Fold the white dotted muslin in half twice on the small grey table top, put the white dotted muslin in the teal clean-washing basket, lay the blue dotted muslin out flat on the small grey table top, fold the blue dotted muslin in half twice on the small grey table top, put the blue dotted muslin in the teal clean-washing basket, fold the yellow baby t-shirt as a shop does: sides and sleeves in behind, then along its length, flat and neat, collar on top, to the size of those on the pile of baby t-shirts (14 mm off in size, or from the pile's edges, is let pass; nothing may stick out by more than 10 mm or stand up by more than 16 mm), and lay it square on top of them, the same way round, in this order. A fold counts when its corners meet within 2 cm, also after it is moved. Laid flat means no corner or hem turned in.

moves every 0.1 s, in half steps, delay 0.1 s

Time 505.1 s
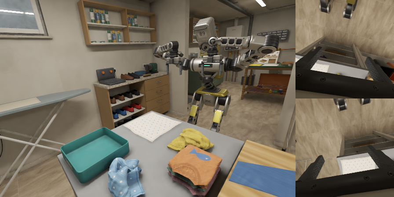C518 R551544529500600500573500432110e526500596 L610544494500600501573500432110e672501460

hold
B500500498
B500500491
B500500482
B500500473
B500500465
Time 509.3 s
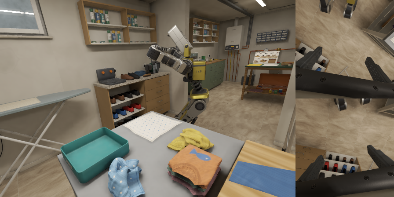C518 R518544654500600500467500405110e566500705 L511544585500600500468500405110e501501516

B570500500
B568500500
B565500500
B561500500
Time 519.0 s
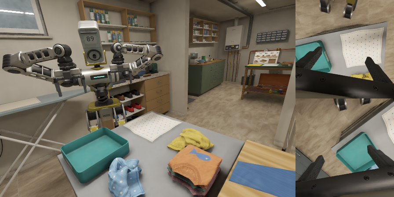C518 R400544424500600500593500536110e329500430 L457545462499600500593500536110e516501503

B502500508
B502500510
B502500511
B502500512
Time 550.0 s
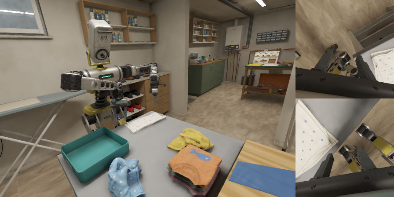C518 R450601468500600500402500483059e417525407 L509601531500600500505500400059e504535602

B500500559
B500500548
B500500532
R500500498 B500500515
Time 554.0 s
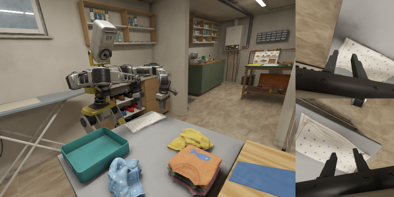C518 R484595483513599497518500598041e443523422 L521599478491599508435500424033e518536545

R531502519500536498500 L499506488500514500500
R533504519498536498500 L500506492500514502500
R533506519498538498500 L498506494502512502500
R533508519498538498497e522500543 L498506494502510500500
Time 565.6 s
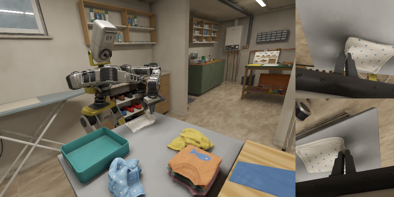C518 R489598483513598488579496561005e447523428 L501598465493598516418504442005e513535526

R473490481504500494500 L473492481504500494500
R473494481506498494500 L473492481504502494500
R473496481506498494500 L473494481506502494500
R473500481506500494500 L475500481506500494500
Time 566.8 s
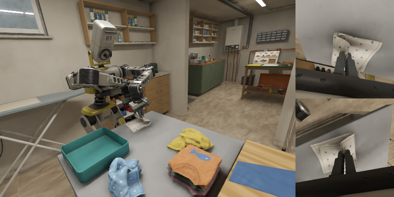C518 R472599471529596501576476561005e429523407 L484599453509596528419523446005e498534505

R477518483508498490500 L479518485508502490500
R479518485507498488500 L479518485508502490500
R481522487508498490500 L479522487508502490500
R483524489510498490500 L483524487507502488500
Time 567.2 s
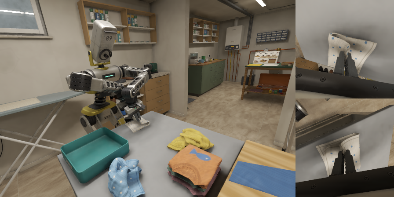C518 R467603468537593506573467560005e421528401 L479603450517593533420533449005e490537498

R486526491509498488500 L485526489509504488500
R488528493509498486500 L488526493509504488500
R492526494511498485500 L492526492509504486500e459534478
R494522496509498488500 L492522490507506488500e466568491
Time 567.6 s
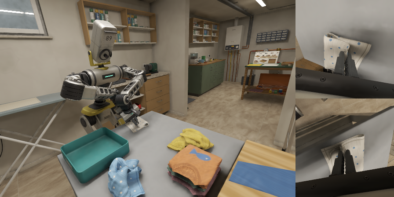C518 R464608466545588513568457559005e412536396 L476608448527588538423543454005e481542492

R496518498506498492500 L496516496506502492500e474592505
R500510502504498496500 L504510504e488564509
R500506500 Le496526504
L502500500500500498500
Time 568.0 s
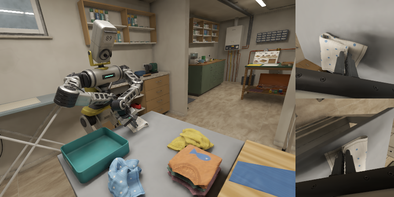C518 R464611466550585517565450558005e409539395 L475611448531586541424549456005e478555493

hold
R500502500500500500508
R500502500496500504500 L500500498496500504500
R498500498492502510510 L498500496492498510505e518492507
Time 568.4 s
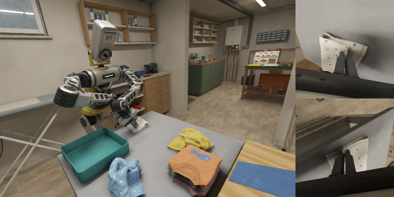C518 R464611466549585517565451558006e410539395 L475612448531586541425549456005e478555494

R498498498489504517504 L498500496489496515500e529486513
R496500496485504519500 L496500496487496519508e535486516
R496500496483504521507 L494500496485496523500
R494500494483506523515 L494500496483494523507
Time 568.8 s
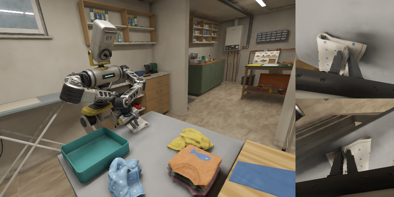C518 R463612465539592508572465560010e419534399 L475611447520592534421536450018e485553497

R494500494483506525500e550472534 L494500496483494523500
R496500494483506523506 L494502496483496523507
R494500496483504523500 L494502496483496523500
R494500496485504521504 L496500496485496521503
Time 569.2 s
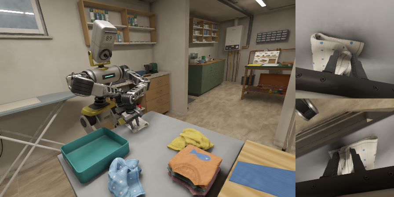C518 R462611464522597495579485560031e428529405 L473612446502597522418515444032e492556503

R496502498489504517500 L496500496489496519500
R498502498491502512500 L496502498491496514500
R496502496 L494504496
R492504494498500502500 L492506494
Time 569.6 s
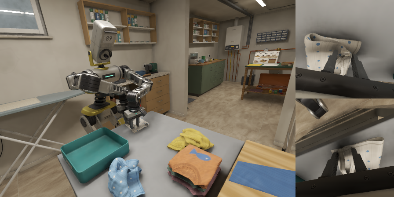C518 R461612463511598486581500559035e432528409 L472612445490598514419500441035e495558507

R487506489e492498492 L488506491
R483504487e487494489 L483504487
R481502485e483492485 L479500485
R479500483 L479500485
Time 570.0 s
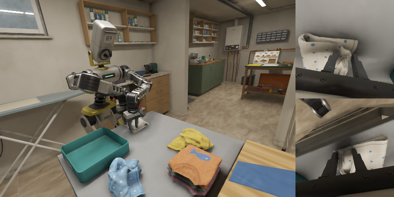C518 R458612461510598486581500559035e430528407 L469613443490598514419500441035e492558504

R479500485 L479500485
R479500485 L479500485
R479502483 L477500485
R479500483 L479500485
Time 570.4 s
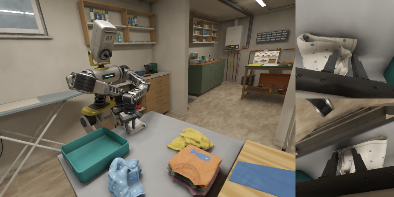C518 R454612458510598486581500559035e426527404 L465613440490598514419500441035e488558501

R479500485 L479500485
R481498485 L479498485
R483490487 L483490489
R490480490 L490480490
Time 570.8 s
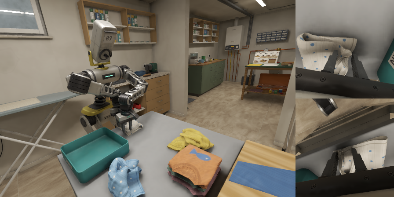C518 R449612454510598486581500559035e421526401 L460612437490598514419500441035e484557498

R494476494 L494476494
R496476496 L494474496
R496474496 L496474498
R496474498 L498474498
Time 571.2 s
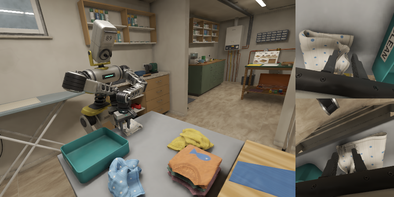C518 R448607453510598486581500559035e418523399 L459607435490598514419500441035e484555497

R498474498 L498474498
R498476498e492476500 L498474498
R500476498 L498476498e504478496
R500476500 L500476500e508474498
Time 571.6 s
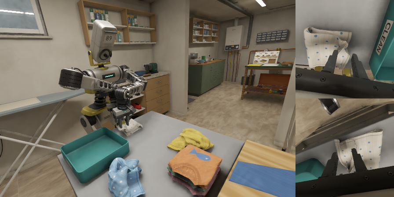C518 R447601453510598486581500559035e416518399 L458601435490598514419500441035e484551496

R500480500 L500480500e506480500
R500486500 L500486500e504484500
Le502490500
R500498500
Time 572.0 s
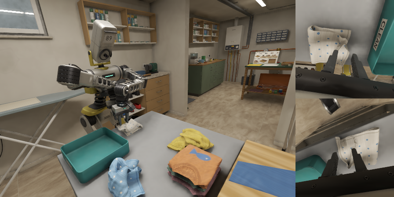C518 R447598453510598486581500559035e415516399 L458598435490599514419500441035e485548496

hold
hold
R504502504498500502497 L504500504498500502497
R508506508 L508502508496498504500
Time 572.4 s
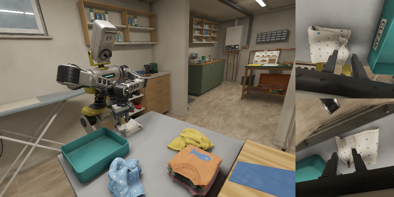C518 R447598453510598485581501559033e415516400 L458598435490599514419500441032e486548496

R515508513496498506493 L512504509496496506494
R517510515494498508487 L515506511494494506487
R519512517492496508500 L517508513494494508500
R521514519494496506493 L521508515494492508494
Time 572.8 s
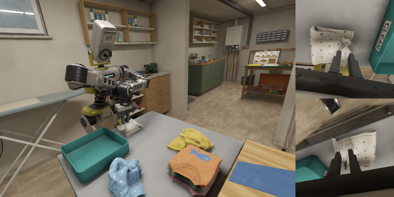C518 R451600457504598481579508561012e424517404 L462599438483598509422493438013e491550501

R521512519494498506500 L519508513494492508500
R519512519492498508496 L519508513492494508495
R519514519492496508500 L519510513492494508500
R519518517494496506500 L517514513494494508500
